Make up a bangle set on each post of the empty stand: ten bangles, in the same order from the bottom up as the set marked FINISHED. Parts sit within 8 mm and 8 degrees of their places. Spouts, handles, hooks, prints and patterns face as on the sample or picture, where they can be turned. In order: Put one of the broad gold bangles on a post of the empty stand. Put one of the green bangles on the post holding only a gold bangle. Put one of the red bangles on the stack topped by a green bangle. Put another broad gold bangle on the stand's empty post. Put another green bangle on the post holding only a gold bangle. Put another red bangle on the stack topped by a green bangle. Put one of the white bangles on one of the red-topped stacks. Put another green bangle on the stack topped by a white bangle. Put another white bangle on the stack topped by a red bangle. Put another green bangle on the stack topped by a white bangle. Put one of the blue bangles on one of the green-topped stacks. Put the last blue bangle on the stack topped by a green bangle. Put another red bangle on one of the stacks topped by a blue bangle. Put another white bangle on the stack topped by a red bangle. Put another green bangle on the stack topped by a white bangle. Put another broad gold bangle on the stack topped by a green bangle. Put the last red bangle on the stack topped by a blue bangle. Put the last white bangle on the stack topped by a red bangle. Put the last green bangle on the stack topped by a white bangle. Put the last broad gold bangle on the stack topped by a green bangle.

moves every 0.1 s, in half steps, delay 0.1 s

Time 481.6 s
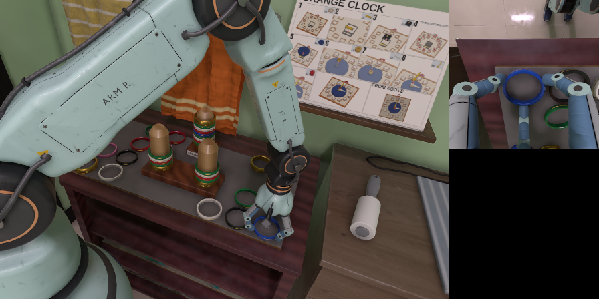C538 R541652371500600500439500579068t500457646i536521646m464521646e496512356

R463410535500518500500
R455412542498520501500
R448420546498520501500
R444424551501522502500
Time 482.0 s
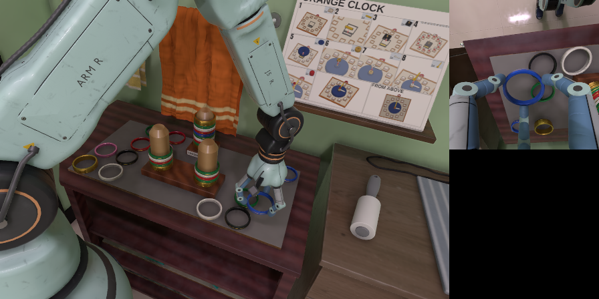C538 R533635378501600500448500586068t500457646i536521646m464521646e485502355

R442432555501522502500
R440436558501522502500
R434444561499520503500
R432452565498520501500
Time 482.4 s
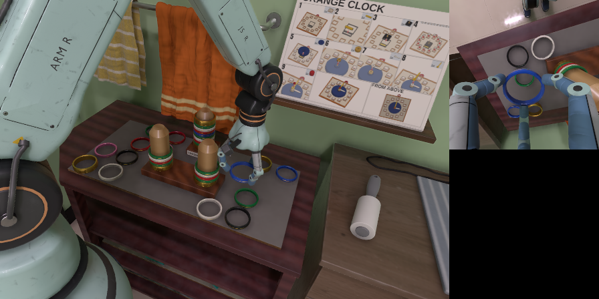C538 R519617391501600500465500594068t500457646i536521646m464521646e468492355

R429464567500520500500
R429474567501518502500
R440490556501512502500
R458502542501508502500
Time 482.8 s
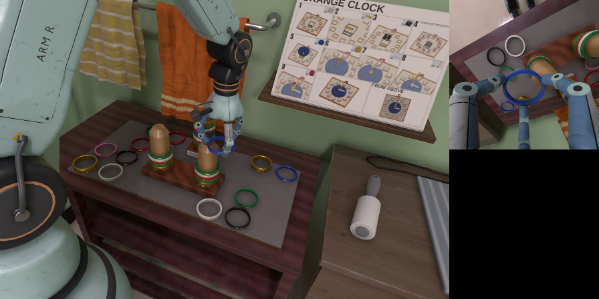C538 R503610406501600499478501598068t500457646i536521646m464521646e460490357

R477504524
R490504511
R498502504
hold
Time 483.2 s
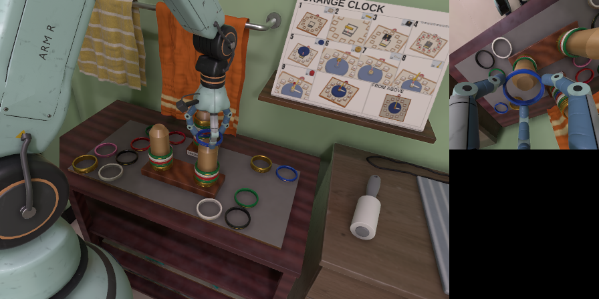C538 R499611410500600500481500598068t500457646i536521646m464521646e460490358

R500500500
hold
R500502500
R500514500
R498530501
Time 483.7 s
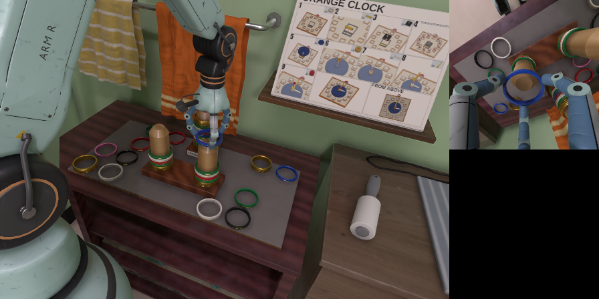C538 R499612411500600500481500598068t500457646i536521646m464521646e460491359

R498556501
R500574500
R500576500
R500568500
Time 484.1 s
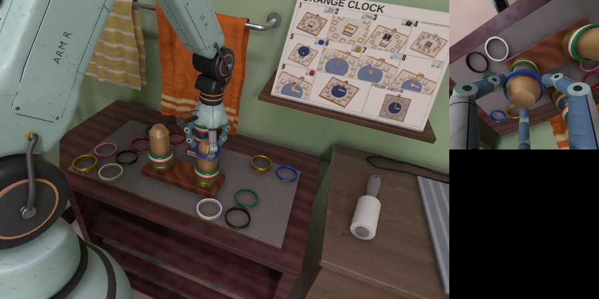C538 R499627411500600500480500598068t500457646i536521646m464521646e465497366

R500548500
R500528500t500506499i492496499m508496499
R500514500t500502500i497499500m503498500
Rt500499500i501500500m499500500
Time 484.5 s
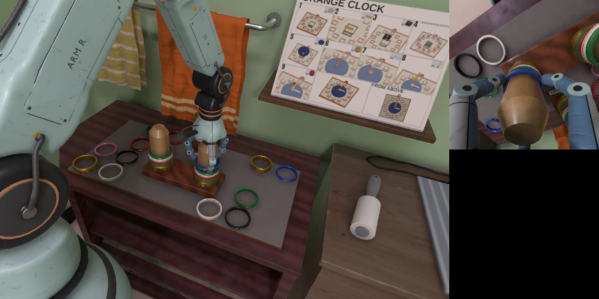C538 R499634411500600500480500598069t500457646i536521647m463521647e467500369

R500502500t500497500i503501500m497501500
Rt500495500i504502500m496502500
Rt500493500i507504500m494504500
Rt500496500i505503500
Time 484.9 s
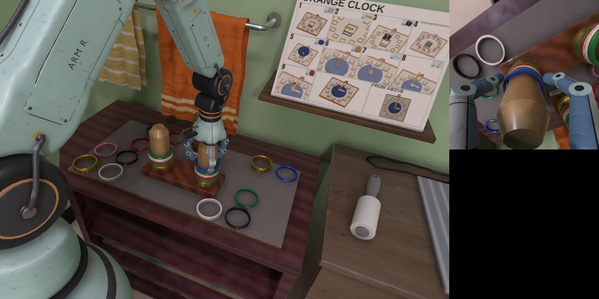C538 R499634411500600500480500598076t500453647i539522647m460522647e468501370

Rm497502500
R500496500
R500482500502502499500
R499464498506504499500
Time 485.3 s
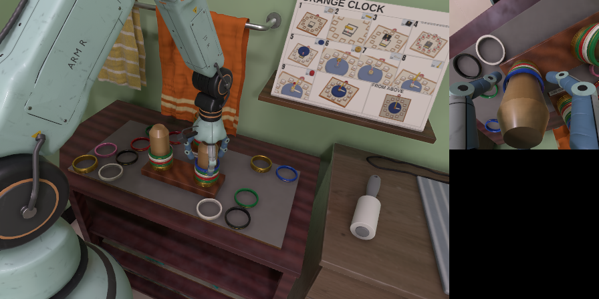C538 R499633411500600500481500598084t500450647i543525647m456525647e467500369

R499436498512510497500
R503414498516516495500
R525420499518518496500
R551442504520518497500
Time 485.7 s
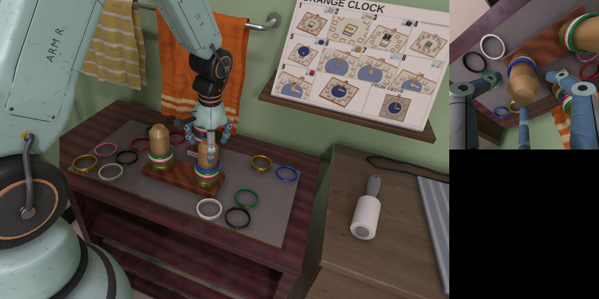C538 R501617411504599512491489599084t500450647i543525647m456525647e461490358

R579470510522520498500
R596494514527522498500
R602512517528524499500
R600524518528522499500
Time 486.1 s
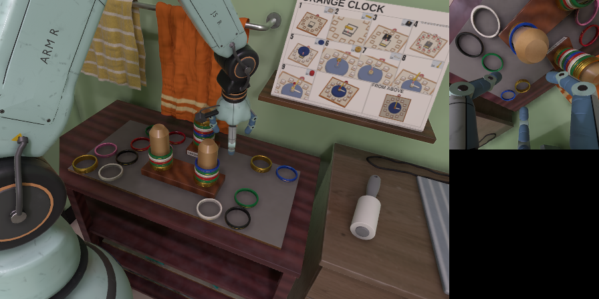C538 R517613413507596527505473596084t500450647i543525647m456525647e465491355

R597534520528520499500
R596542523525520499500
R592546528522518501500
R590550532519514500500
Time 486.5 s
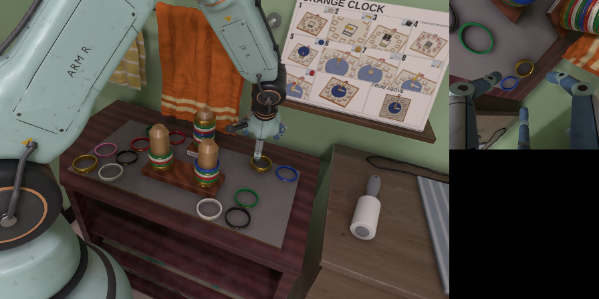C538 R541622419512589544521454587084t500450647i543525647m456525647e483503360

R586556534
R581560537504502500500
R576564540
R567564541
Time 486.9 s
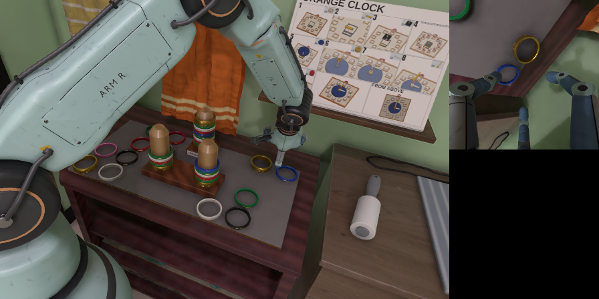C538 R557633426513587548524450583084t500450647i543525647m456525647e493515363

R553556536
R536542527
R517526516
R506514506
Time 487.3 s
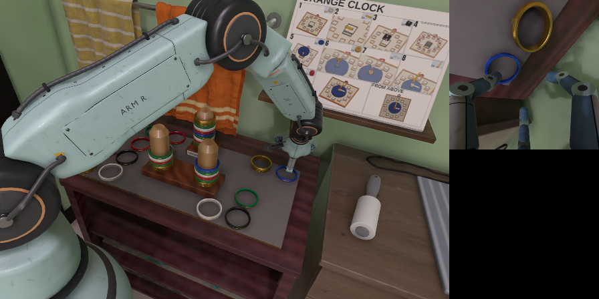C538 R568644433513587548524450583084t500450647i543525647m456525647e503532368

R501506502
hold
hold
hold
R501502506
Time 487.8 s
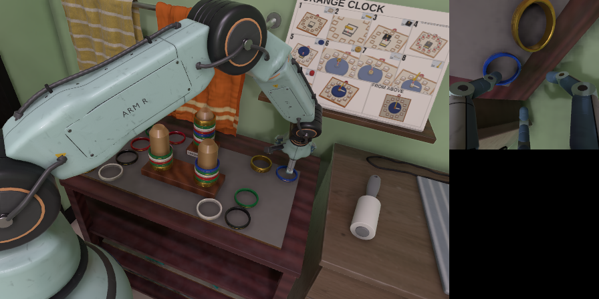C538 R568645433514587548524450583084t500450647i543525647m456525647e503533368

R503504512
R502506515
R503506512
R501512506
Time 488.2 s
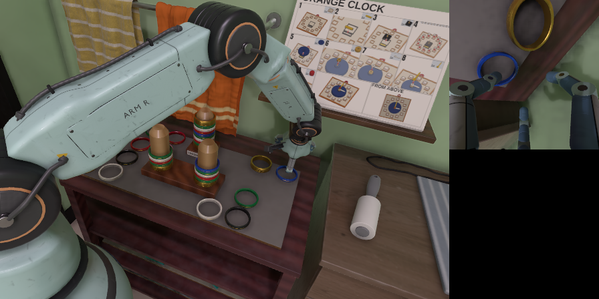C538 R568646436514587548524450583084t500450647i543525647m456525647e503535370

R501520502
R501522502
R499520498
R495512489497500499500
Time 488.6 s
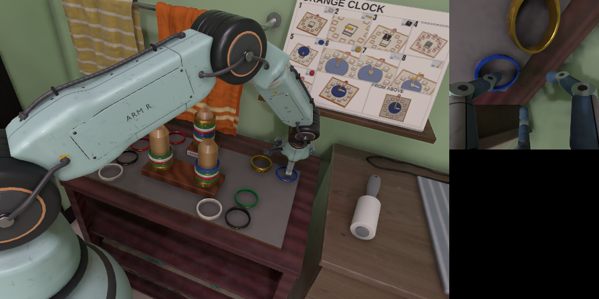C538 R568650436514587548523450583084t500450647i543525647m456525647e504538370

R493504476494500501500
R488502458490500504500
R483506442486500504500
R482506436484500505500
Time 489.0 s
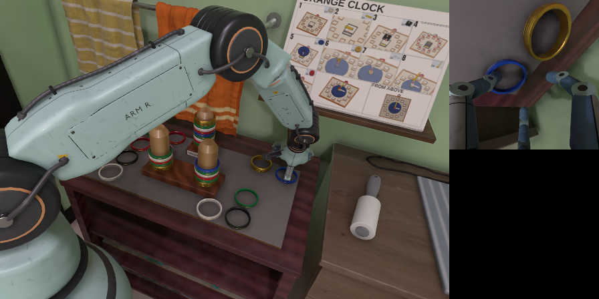C538 R566651429512589543524455586084t500450647i543525647m456525647e504536369

R481504439486500504500
R483506445486500504500
R487504456488500503500
R491504470492500502500
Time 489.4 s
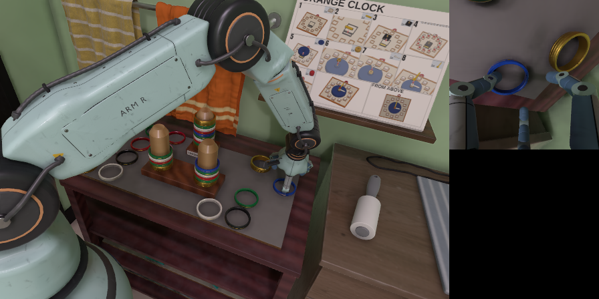C538 R562652416510594534525465590084t500450647i543525647m456525647e503531366

R496498486
R500486500498500501500
R501474509497498502500
R499476506491492501500
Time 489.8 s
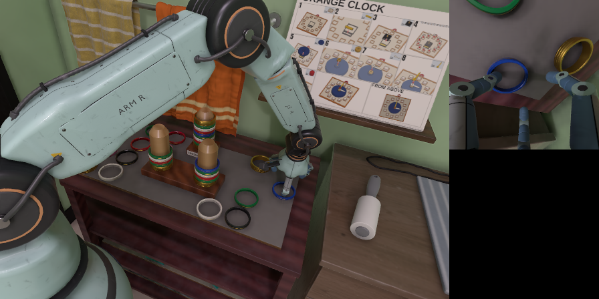C538 R562650413509594531525467591084t500450647i543525647m456525647e503529365

R497486495481486500500
R497494488477480500500
R497500483475476501500
R496506482474476504500
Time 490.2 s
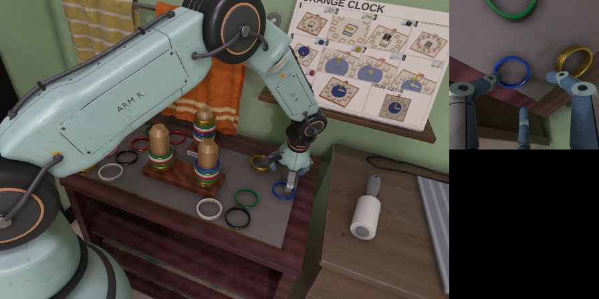C538 R561648411505598517512482598084t500450647i543525647m456525647e501529367

R495510484474478504500t500501500i499500500m501500500
R497508488479482504500t500505500i494497500m506497500
R498506489484486505500t500501500i499500500m501500500
R498504492492492502500
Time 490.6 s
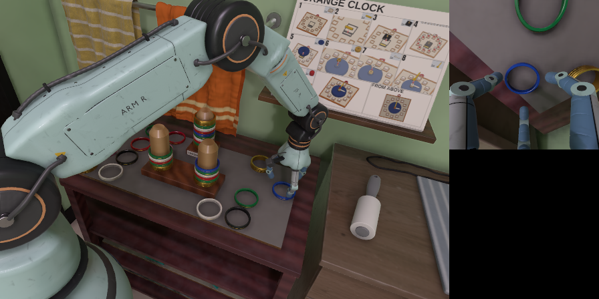C538 R560649408501600503499497600079t500453647i541524647m459524647e502532369

R498502497496496500500i502501500
Rm499500500
hold
hold
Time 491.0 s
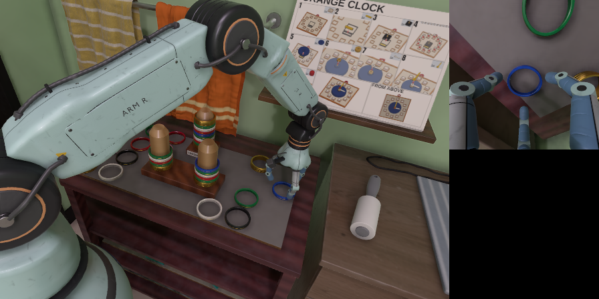C538 R560650407500600500496500600081t500451647i542524647m458524647e502533370

R501522502t500502500i497498500m503499500
R504542502t500506499i493496499m508496499
R501540502t500505500i496497500m504498500
R501524502t500505500i496498500m504497500
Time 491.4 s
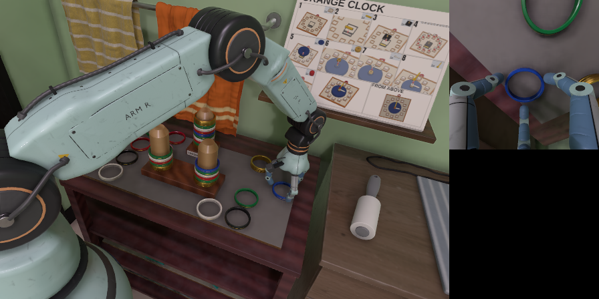C538 R560655407500600499496501600072t500455646i538522646m462522646e503537371

R500510500t500501500i498499500m502499500
R499504498t500504499i493497499m506496499
R496488500t500507499i489494498m511494498
R489466502t500508499i488493498m512493498
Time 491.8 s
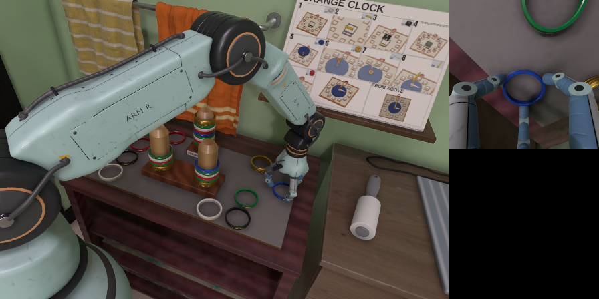C538 R560657407500600500496500600069t500457646i537521646m463521646e504539371

R474432504i489494498
R458412507500498500500
R442408510m511495498
R434414510500498500500
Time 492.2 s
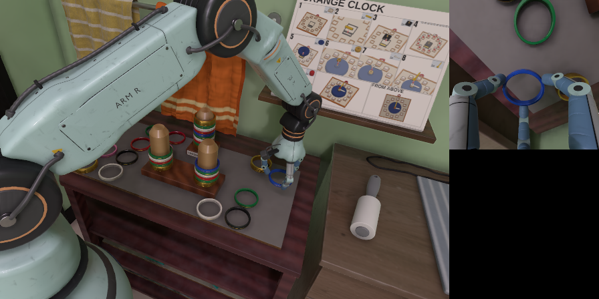C538 R553642409501600500495500600068t500457646i536520646m463520646e498527370

R424418514499496503500
R418428515499496503500
R412436517
R406440518498496501500
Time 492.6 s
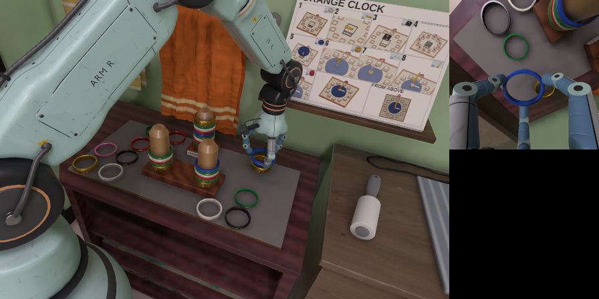C538 R536625412501600500493500600068t500457646i536520646m464521646e485510367

R403448518
R400456517499496503500
R398462518501496502500
R397468519
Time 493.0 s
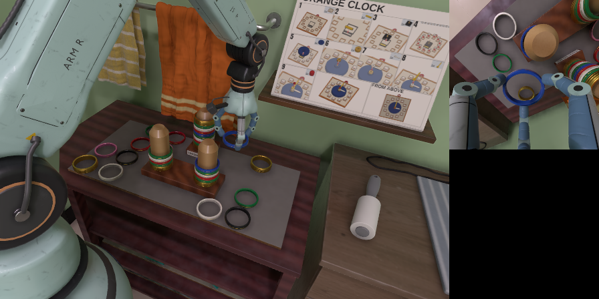C538 R512613416501600500490500600068t500457646i536520646m464521646e467496363

R393474521498496501500
R392478519
R392486519501498502500
R392494519501496502500
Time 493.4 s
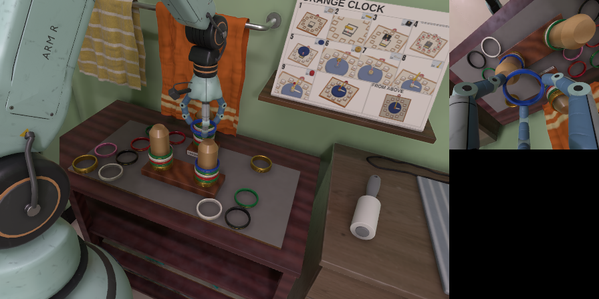C538 R488608420501600500488500599068t500457646i536520646m464521646e455490361

R392502519
R398510521
R416514516499498503500
R439516512
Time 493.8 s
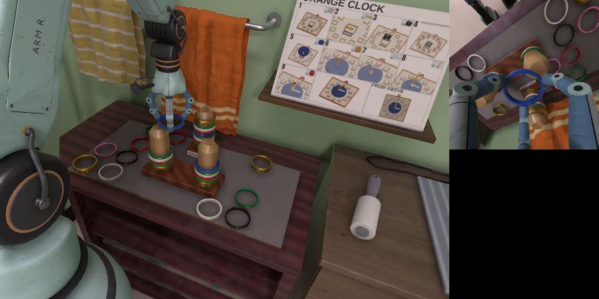C538 R469609424501600500486500599068t500457646i536520646m464521646e449489361

R466512507
R486506504
hold
R498500501
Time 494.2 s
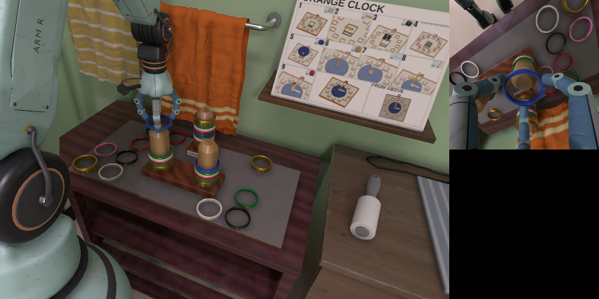C538 R462611425500600500486500599068t500457646i536520646m464521646e447489363

hold
hold
R500514500
R500532500
R500556500
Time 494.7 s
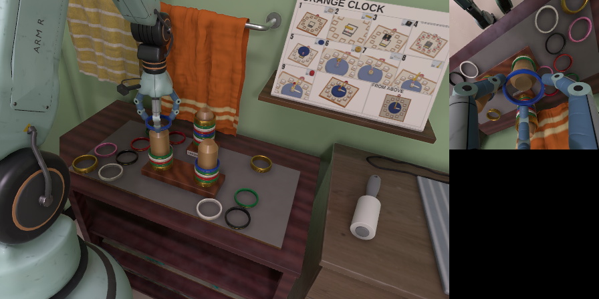C538 R462612425500600500486500599068t500457646i536520646m464521646e447490363

R500574500
R500578500
R500568500
R500546500502500499500
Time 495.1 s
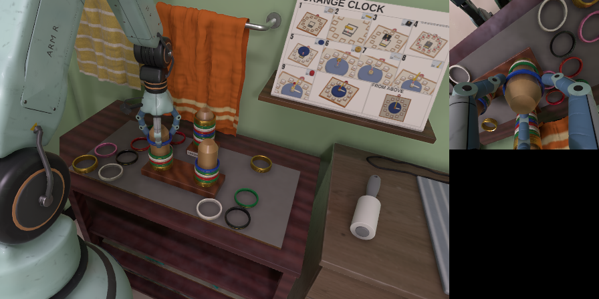C538 R462627425500600499486500599068t500457646i536520646m464521646e449496372

R500528500t500506499i491496498m509496498
R499514498t500502500i497499500m503499500
R500506500t500499500i501501500m499501500
Rt500497500i503501500m497501500
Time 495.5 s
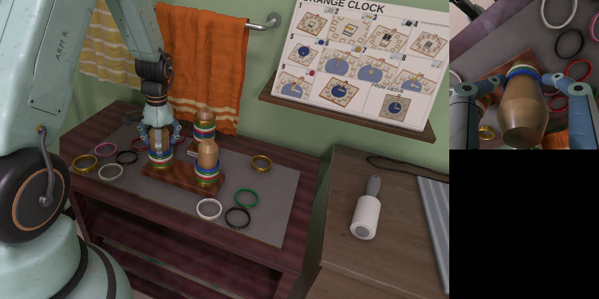C538 R462634425500600500486500599070t500457646i537521646m463521647e450500377

Rt500495500i504502500m496502500
Rt500493500i506504500m494504500
Rt500495500m495503500
Rt500498500i503502500m497502500
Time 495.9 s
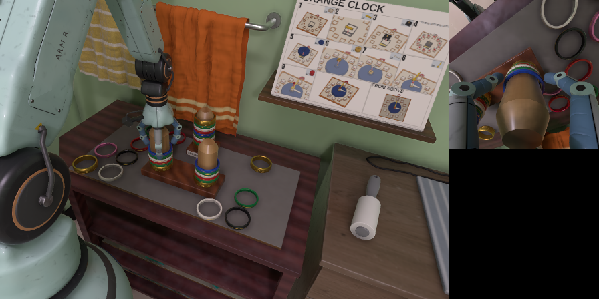C538 R462634425500600500486500599079t500452646i541523646m459523647e450500377

R500498500
R500480500
R500458500
R498428501500498500500
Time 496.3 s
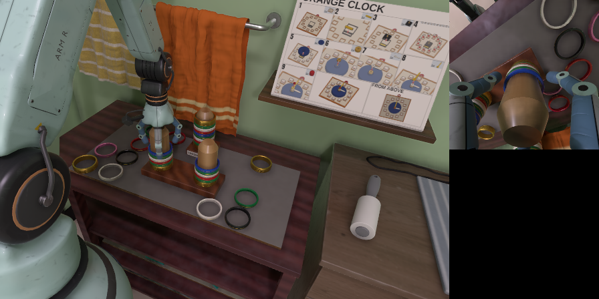C538 R462633425500600500486500599085t500450646i544525646m456525647e450499376

R493408504
R475410525500496500500
R456430546
R440466567498496501500
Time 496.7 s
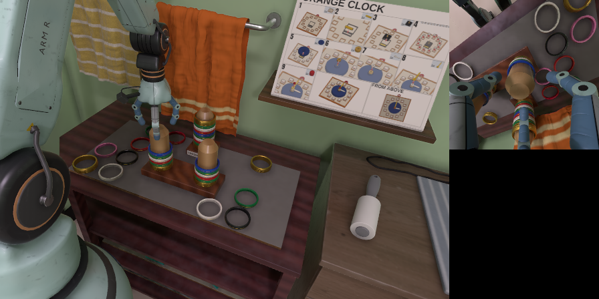C538 R458613429500600501484499599085t500450646i544525646m456525647e445491366

R432502577498494501500t500501500i499500500m501500500
R437540577500494500500t500505500i494497500m506497500
R446564569502494499500t500501500i499500500m501500500
R458584558m500499500
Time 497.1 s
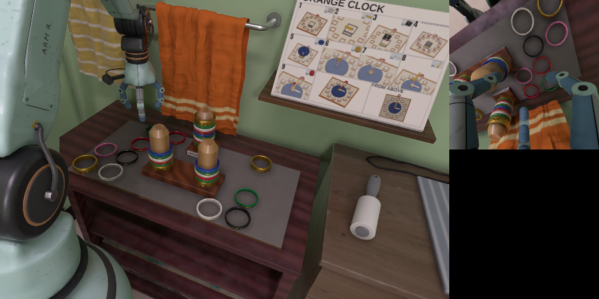C538 R444616445501600499480501598079t500452646i541524646m459524647e440500379

R471598548501496502500i502501500m499501500
R483606537501496502500i501500500m499500500
R491606527503496501500
R496590517503496501500
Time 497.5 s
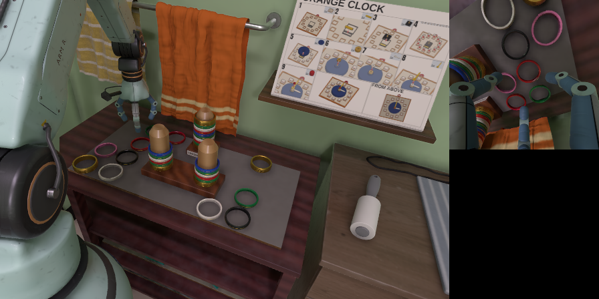C538 R438637454500600499477501597081t500451646i542524646m458524647e439516393

R501566509
R502540503
R501518502
hold
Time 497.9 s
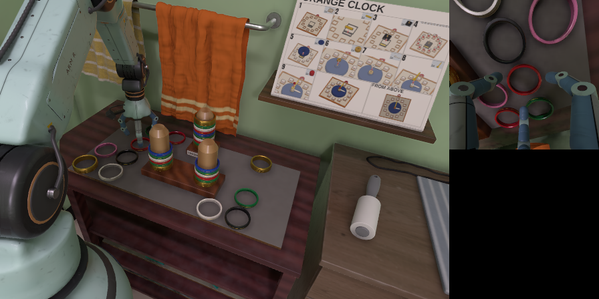C538 R438650456500600500476500597081t500451646i542524646m458524647e439522398

hold
hold
R502522499t500502500i497498500m503499500
R500540500t500506499i492496499m508496499
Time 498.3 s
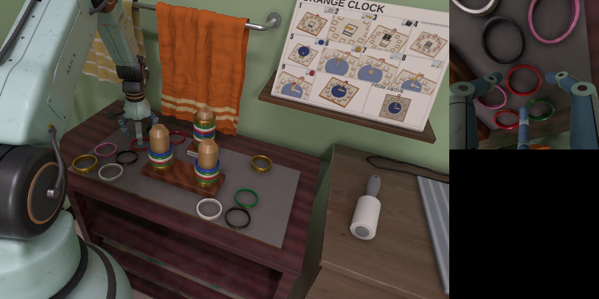C538 R438650456500600500476500597081t500451646i542524646m458524647e439522398

R500536500t500505500i496498500m504498500
R500522500t500505500i496498500m504498500
R499510498t500500501i499499500m501499500
R499504498t500503500i494496499m506496499
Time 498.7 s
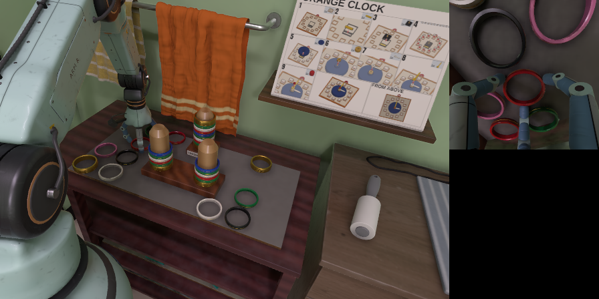C538 R438657456500600500476500597071t500456646i537522646m463522646e439527400

R501488497t500507499i489494498m511494498
R502466496t500509498i488493498m512493498
R506432491500504500500i489494498m511494498
R512408485500510500500
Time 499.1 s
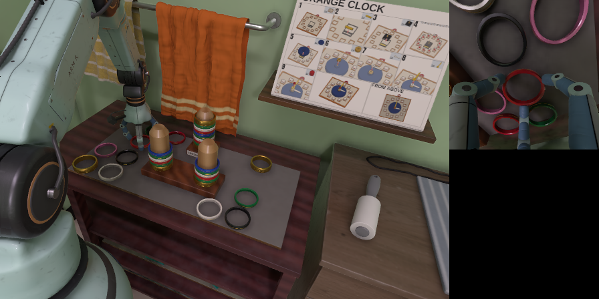C538 R438652456500600500476500597068t500457646i536521646m464521646e439524399

R517398478500514500500
R521398473500514500500t500508499
R526402465498514501500
R532408457498516501500
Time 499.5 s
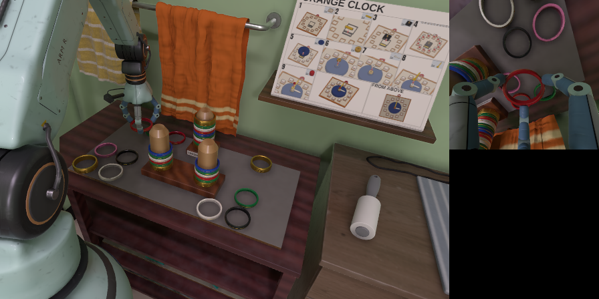C538 R443627450500600501487499599068t500457646i536521646m464521646e441505384

R540416447497516499500
R547428438497516499500
R553448430500514500500
R557468425500514500500
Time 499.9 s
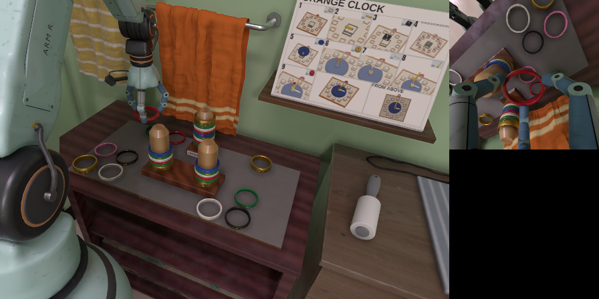C538 R453611436500600501499499600068t500457646i536521646m464521646e444493369

R549490435497510499500
R534504453497506499500
R521508473
R510506489
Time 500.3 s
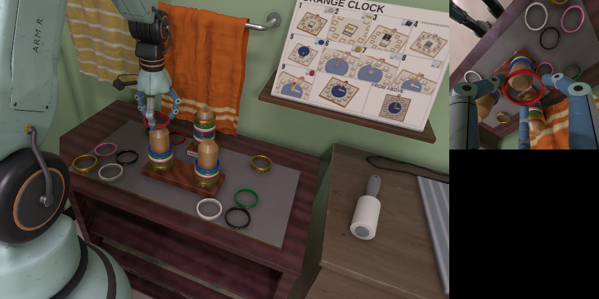C538 R461611425500600500504500600068t500457646i536521646m464521646e446489362

R503504498
hold
R500500500
hold
R500502500
R500512500
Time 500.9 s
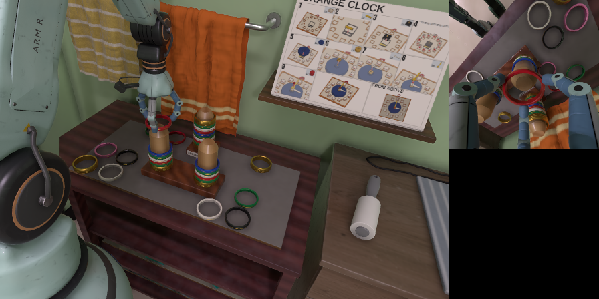C538 R462611425500600500504500600068t500457646i536521646m464521646e447489362

R499526503
R499548503
R499564503
R500568500
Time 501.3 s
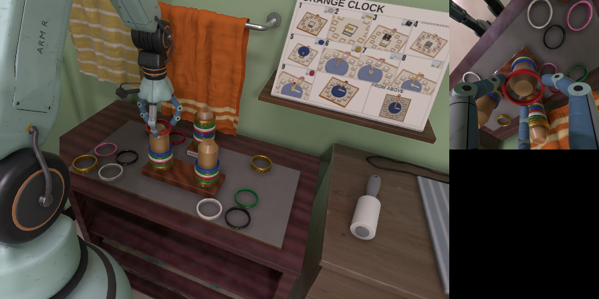C538 R462617425500600500504500600068t500457646i536521646m464521646e448492366

R500558500
R500542500
R500526500t500506499i492496499m508495499
R500514500t500502500i497498500m503498500
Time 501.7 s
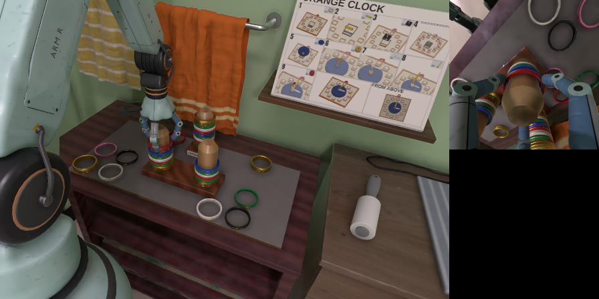C538 R462630425500600500504500600068t500457646i536521646m464521646e450497374

R499506498t500499500i501500500m499501500
Rt500497500i503501500m497502500
R500500500t500495500i504502500m496502500
Rt500493500i506504500m494503500
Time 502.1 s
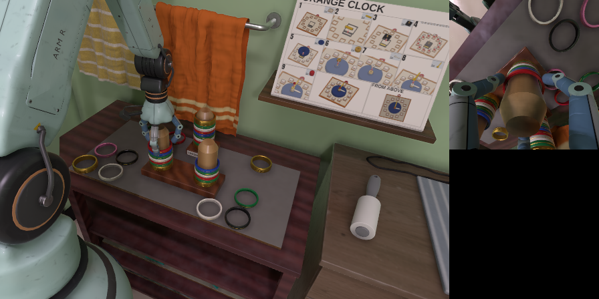C538 R462632425500600500504500600073t500454646i538522646m462522647e450498375

Rt500496500
Ri503502500
R500496500
R500482500
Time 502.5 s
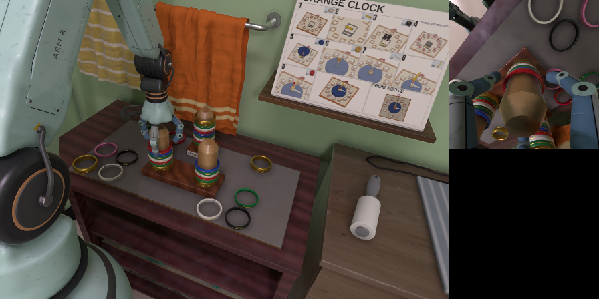C538 R462632425500600500504500600084t500449646i543525646m457525647e450498375

R500464500
R497436499500504500500
R489414497500506500500
R461416491500508500500
